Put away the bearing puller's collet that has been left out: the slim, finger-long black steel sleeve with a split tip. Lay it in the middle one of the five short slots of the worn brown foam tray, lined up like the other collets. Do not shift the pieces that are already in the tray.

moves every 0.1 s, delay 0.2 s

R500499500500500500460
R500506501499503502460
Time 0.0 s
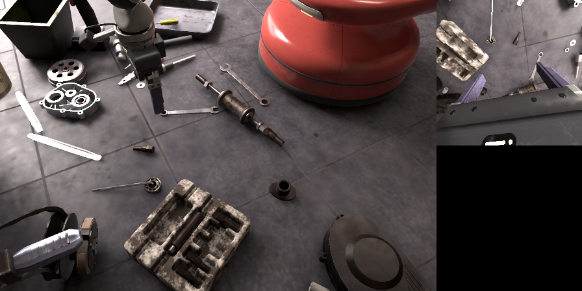C552 R461621387500600500455500589110e515508430

R501516502498507504460
R502532503497513507460
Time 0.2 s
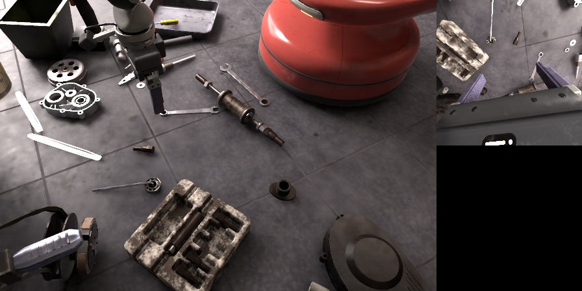C552 R461621387499600500456500590094e516508429

R502545503496519510464
R500553504496523513500
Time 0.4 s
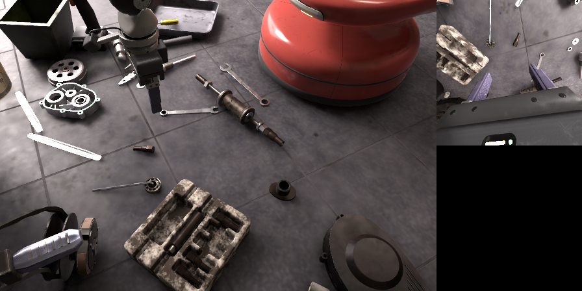C552 R461627388495600498464500593066e516509427

R498555505497524514500
R496554506499524514500
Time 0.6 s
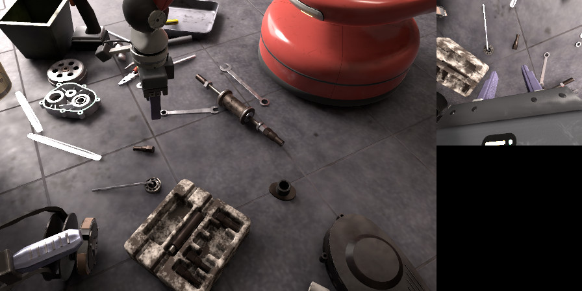C552 R461641389483599497483500599044e518514422

R493552506500523514500
R491542504500518512500
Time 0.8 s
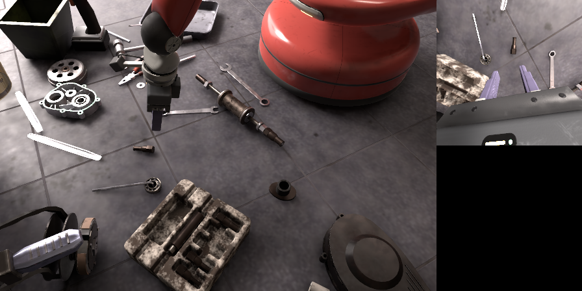C552 R461650390477597500496500600044e521523415

R492530503500513509500
R494516502500508506500
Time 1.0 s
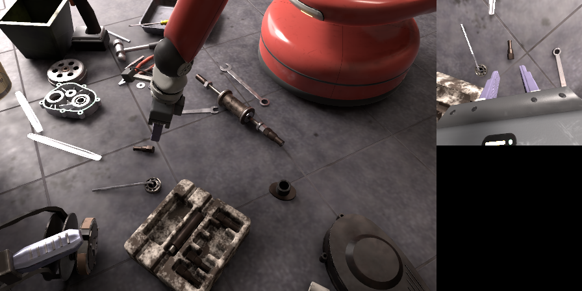C552 R459659391469595504510499599044e525533408

hold
hold
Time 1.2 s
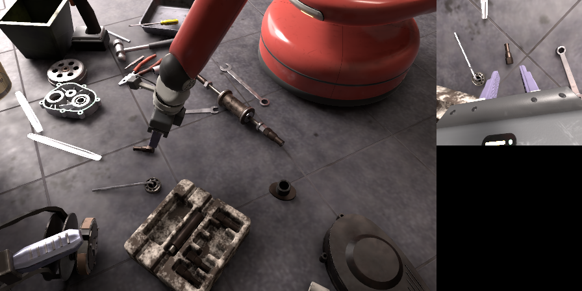C552 R458663391465593506517500599044e528538405

hold
hold
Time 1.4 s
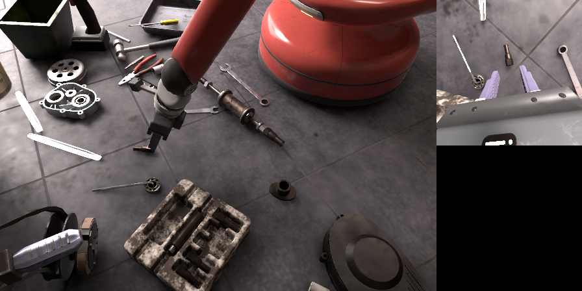C552 R457664391464593506517500599044e528539405

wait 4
R497508501
R493517502
R490526503
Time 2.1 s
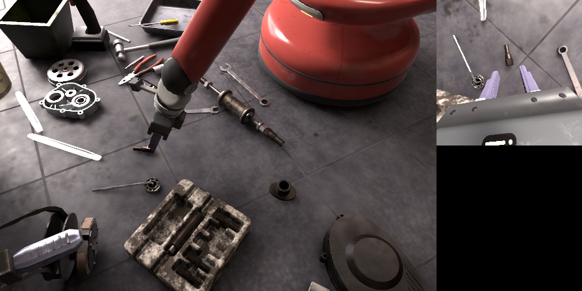C552 R457665391464593506517500599044e528540405

R490526502
R492521502
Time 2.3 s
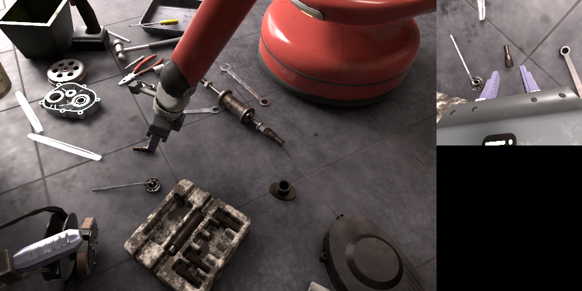C552 R456668392464593506517500599044e526545406

R494513501
R497506501
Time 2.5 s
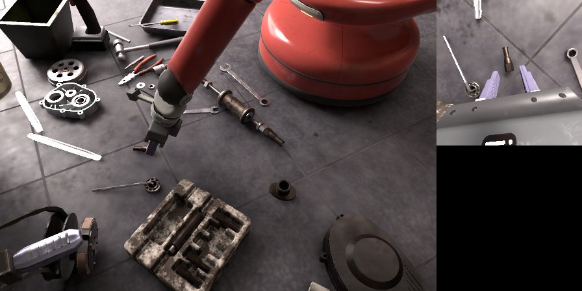C552 R454674392464593507517500599044e524551406

hold
hold
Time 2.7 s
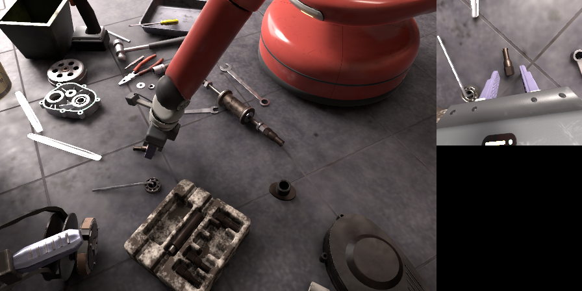C552 R452677392464593506517500599044e524553407

R500499500500500500460
R500499500500500500460
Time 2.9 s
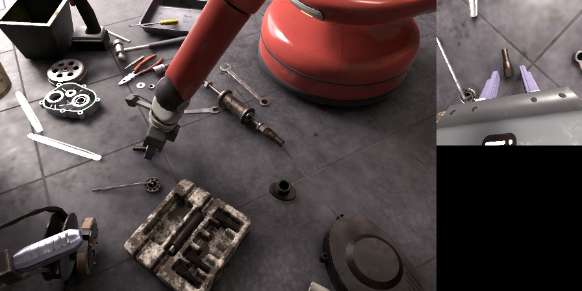C552 R452677392464593506517500599044e524553407

R500499500500500500462
hold
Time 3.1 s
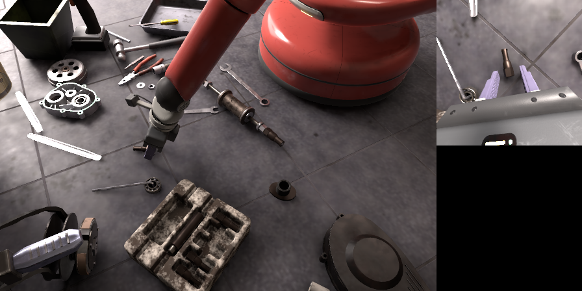C552 R452677392464593506517500599031e524553407

hold
hold
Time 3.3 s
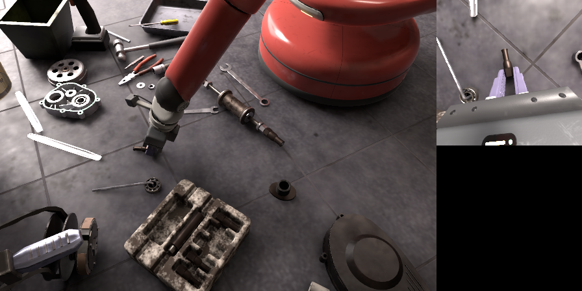C552 R452677392464593506517500599017e524553407

R500498500
R500492500
R500485500
R499477500
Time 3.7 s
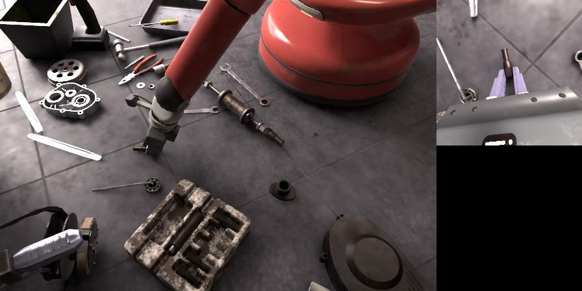C552 R453677392464593506517500599017e524552407

R500474500
R500475500
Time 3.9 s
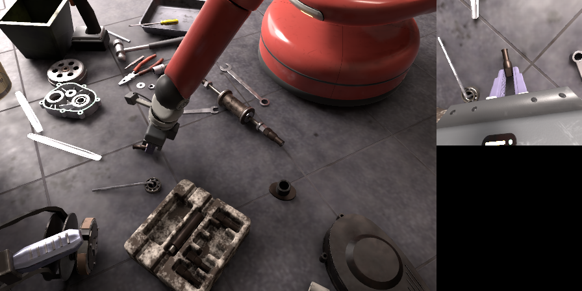C552 R452673392464593506517500599017e524548407

R500481500
R500489501
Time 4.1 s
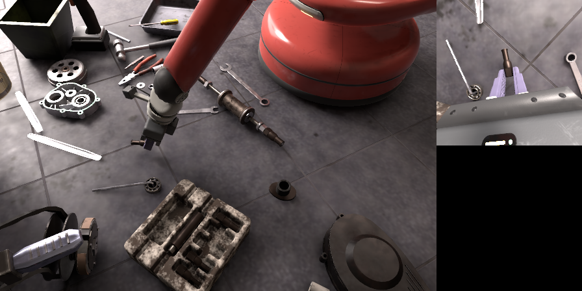C552 R452667392464593506517500599017e525543407

hold
hold
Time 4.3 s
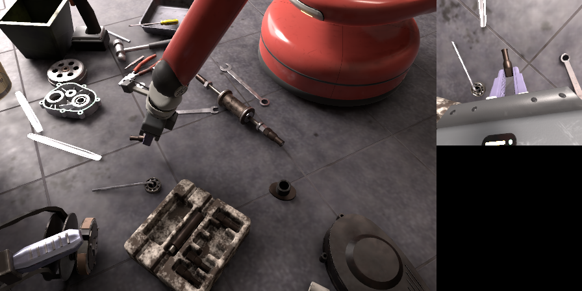C552 R452665392464593506517500599017e525541407

hold
R502494495500496499500
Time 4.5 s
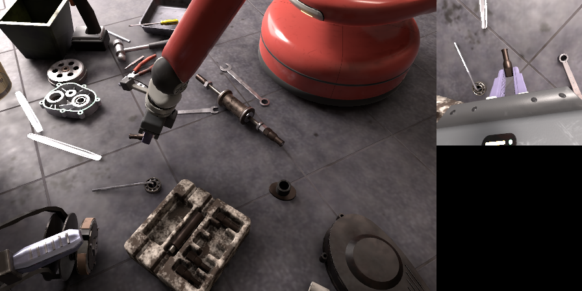C552 R452664392464593506517500599017e525541407

R505488490500490499500
R509483482501482498500
R513482476502475496500
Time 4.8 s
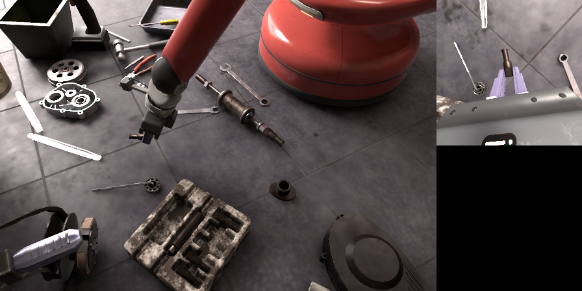C552 R453662390465593504511499599017e525539407

R515483471502469496500
R516485470503465496500
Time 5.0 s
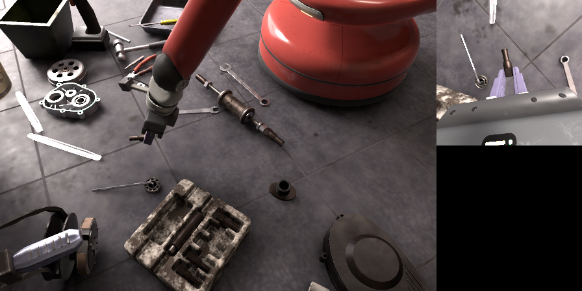C552 R455660387466594501499498600017e524534409

R517488469504463496500
R517488468504461496500
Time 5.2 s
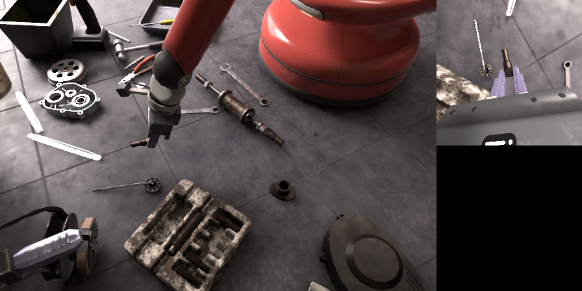C552 R458657381469595495476497597017e522531411

R518490468505459496500
R518490468506458498500
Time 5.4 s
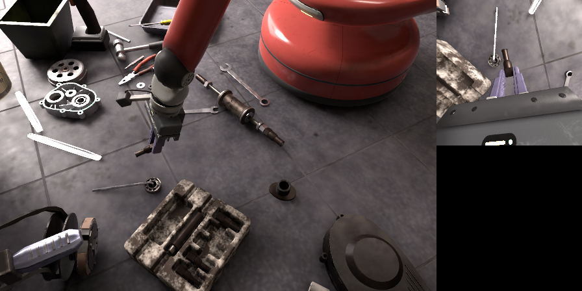C552 R462655375474596491451495587017e519529414

R518492468506457499500
R518493469506456500500
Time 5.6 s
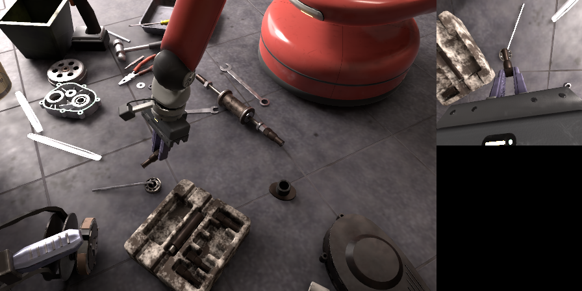C552 R465653368479597488427493569017e517529416

R517494469506455501500
R518495469506456502500
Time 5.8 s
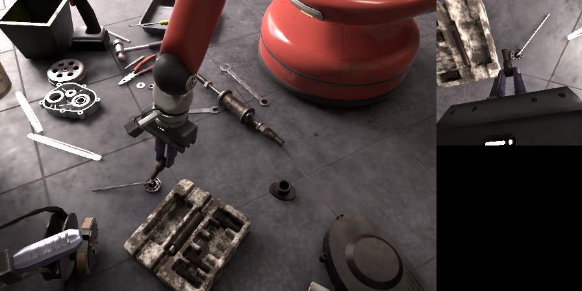C552 R469651361484598486410491543017e515531417

R517496469506457503500
R517497469505458504500
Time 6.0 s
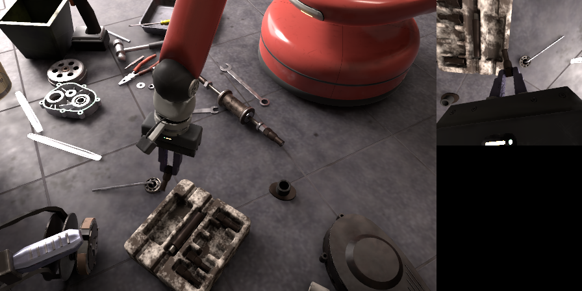C552 R473650353488598486401488504017e515533417

R517498469504459504500
R517499469503461505500
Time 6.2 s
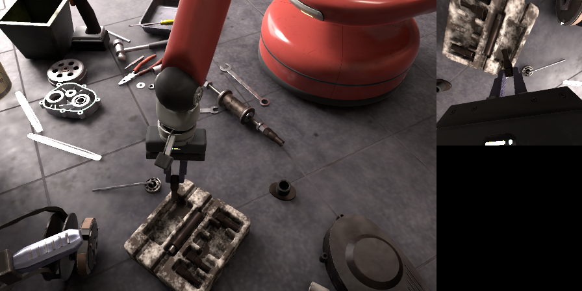C552 R476650349489599487403487481017e515537415

R517501469502463505500
R516503468502466505500
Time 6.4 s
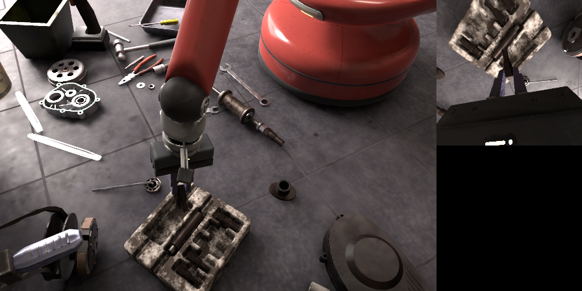C552 R480650341490599487416485448017e517541413

R515507470501470504500
R514510474500476504500
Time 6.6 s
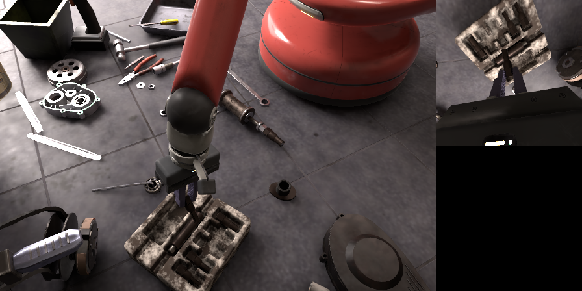C552 R483650336491599486428483433017e519546411

R510511482500485503500
R506509490
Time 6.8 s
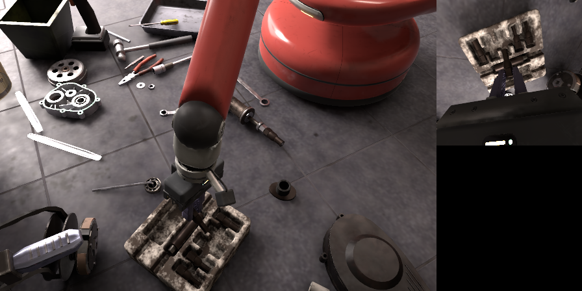C552 R486652330491598485443482420017e522553408

R502505496
R501501499499500500500
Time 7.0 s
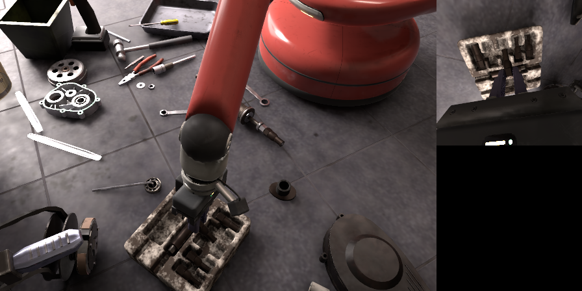C552 R488655326490598484451482415017e524557407

hold
R500498501
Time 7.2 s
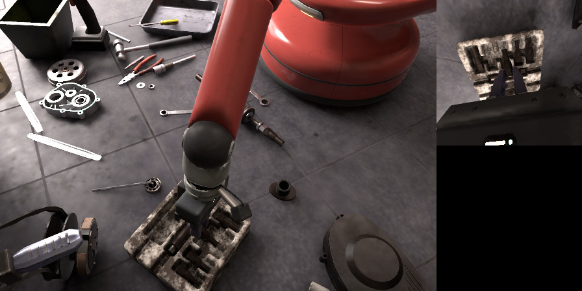C552 R488656326490598484451481415017e524558407

hold
hold
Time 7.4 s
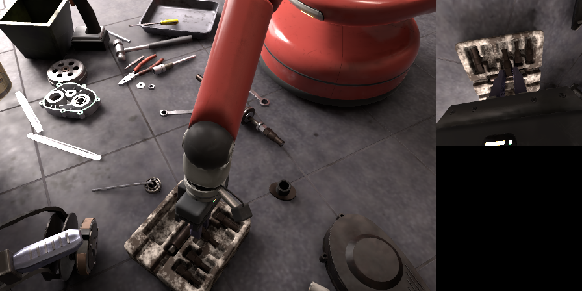C552 R488656326490598484451481415017e524558407

hold
R500497501500499500500
hold
R500498500500500500500
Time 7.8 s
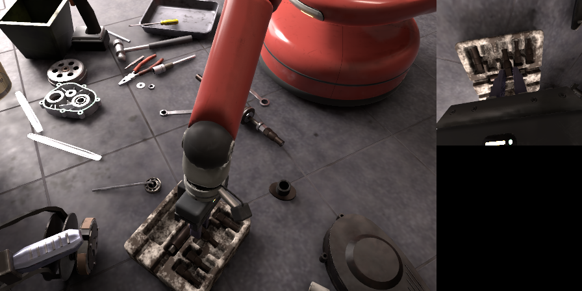C552 R488656326490598484452481415017e524558407

hold
hold
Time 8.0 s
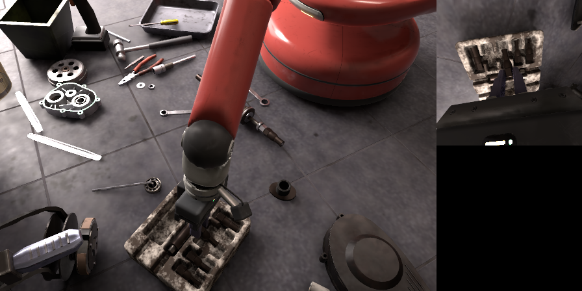C552 R488656326490598484452481414017e524558407

R501503500
R502508500
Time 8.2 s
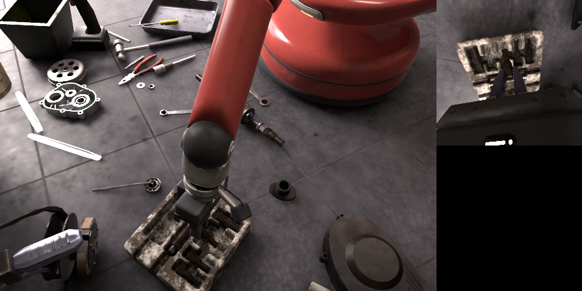C552 R488656326490598484452481415017e524558407

R503513499
R503515499
